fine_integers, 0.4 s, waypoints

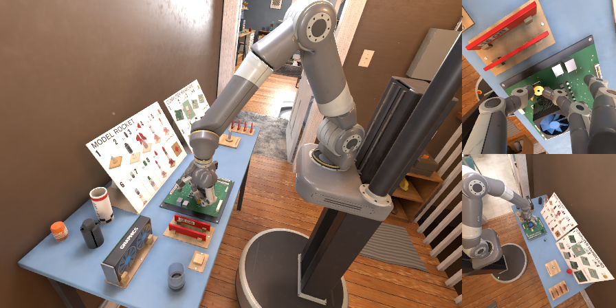R 488 200 60, 3 -3 -100, 86 -51 4, 12, tips 0 -20 175, 30 94 176, 0 15 176, -30 94 176. Base. Camera 283 764 672, 16 -82 -55, -96 -26 11
48767,19978,6031,26917,15383,187,1211,0,-2027,17452,3034,9385,17610,0,1515,17625,-3034,9415,17624,0,0,0

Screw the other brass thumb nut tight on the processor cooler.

48944,20229,6020,27099,15156,362,1513,0,-2274,17456,3034,9400,17597,0,1717,17644,-3034,9373,17608,11,0,0
